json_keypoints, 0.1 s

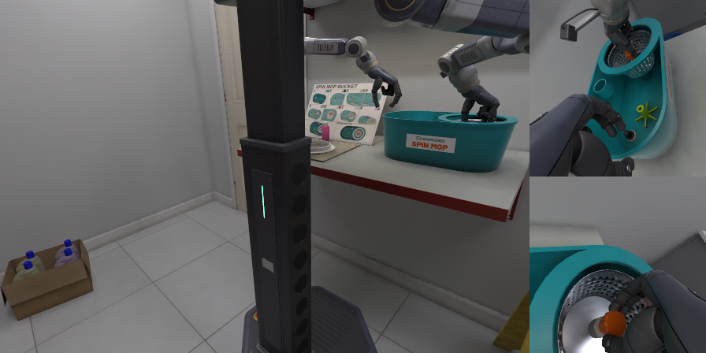R 492 -336 990, -4 5 -100, 61 -79 -6, 27, tips 14 22 125, 23 64 125, 7 64 125, -10 43 56, -22 42 51. L 443 -53 1064, 0 0 -100, -48 88 0, 35, tips 15 -22 124, 24 -72 125, 6 -72 125, -10 -40 66, -21 -39 60. Base. Camera -644 -505 1203, 65 68 -35, 71 -71 -6
{"right": {"points": [496.1, -341.6, 1110.0, 477.6, -317.2, 991.7, 506.0, -354.2, 988.8], "thumb": [13.7, 22.2, 124.8], "index": [22.7, 64.0, 125.0], "middle": [6.6, 63.9, 124.5], "ring": [-9.9, 43.2, 56.1], "little": [-21.8, 41.7, 51.0]}, "left": {"points": [443.7, -53.0, 1183.6, 430.0, -28.4, 1063.7, 456.7, -76.8, 1063.5], "thumb": [15.3, -21.9, 124.0], "index": [24.1, -72.4, 124.9], "middle": [6.0, -72.0, 124.8], "ring": [-9.6, -40.4, 66.1], "little": [-21.3, -39.1, 60.1]}, "base": [0.0, 0.0, 0.000]}

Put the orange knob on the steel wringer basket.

{"right": {"points": [495.9, -338.4, 1108.2, 486.8, -318.0, 989.3, 495.6, -348.2, 987.6], "thumb": [17.8, 38.2, 120.8], "index": [21.9, 59.3, 123.9], "middle": [5.7, 54.1, 121.5], "ring": [-10.2, 42.7, 55.6], "little": [-21.3, 41.3, 51.7]}, "left": {"points": [444.0, -52.9, 1183.4, 430.1, -28.2, 1063.5, 457.0, -77.0, 1063.3], "thumb": [15.4, -21.6, 124.1], "index": [24.1, -72.6, 125.0], "middle": [6.0, -71.3, 124.6], "little": [-21.1, -39.1, 60.2]}}
